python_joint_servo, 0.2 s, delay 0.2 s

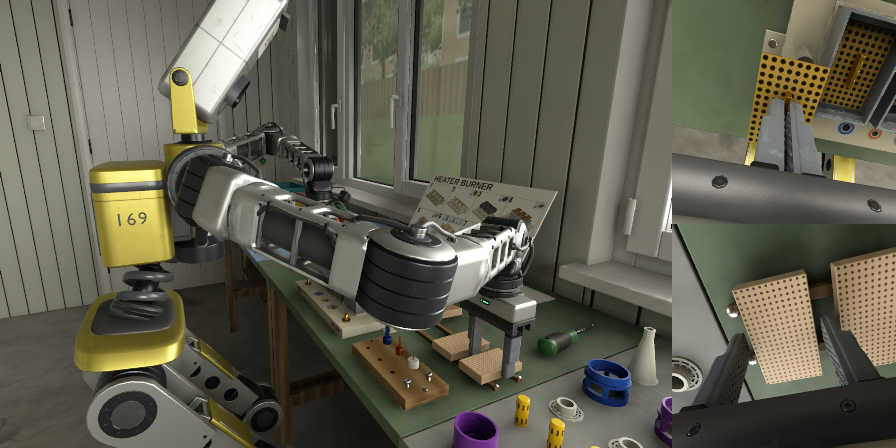R joints 68 62 -74 93 79 -86 28, 456 -349 28, 1 0 -100, -3 100 0, 60. L joints 106 40 -109 126 -85 77 86, 332 123 98, 0 0 -100, 3 -100 0, 3. Torso joints 301. Base. Camera -6 -779 398, 38 89 -23, 92 -39 -1
right.servo_j([1.179, 1.082, -1.297, 1.628, 1.382, -1.502, 0.496])
right.gripper.move(0.060)
left.servo_j([1.845, 0.698, -1.894, 2.207, -1.482, 1.336, 1.497])
left.gripper.move(0.003)
torso.move(0.301)
base.move(0.000, 0.000, 0.000)

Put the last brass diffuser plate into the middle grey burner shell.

right.servo_j([1.180, 1.082, -1.297, 1.629, 1.383, -1.503, 0.495])
left.servo_j([1.811, 0.341, -1.836, 1.925, -1.417, 1.322, 1.567])
left.gripper.move(0.000)
